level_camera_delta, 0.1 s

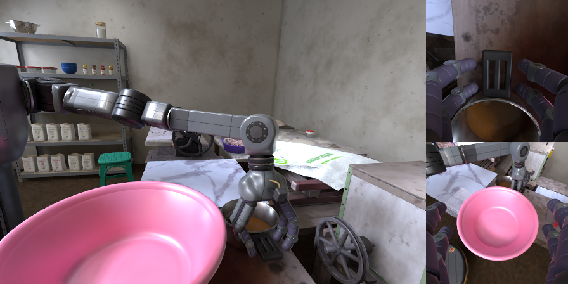R -322 -15 282, 64 58 51, 64 -4 -76, 151, tips 22 -87 176, 22 87 176, -22 87 176, -22 -87 176. L 134 358 430, 9 98 -19, -98 5 -19, 64, tips 22 41 176, 22 -42 176, -22 -41 176, -22 42 176. Camera 1136, 1 26 97, 100 -3 0

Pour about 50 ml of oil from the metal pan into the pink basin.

L500500500500500500499t500499500i500501500m500501500r500499500
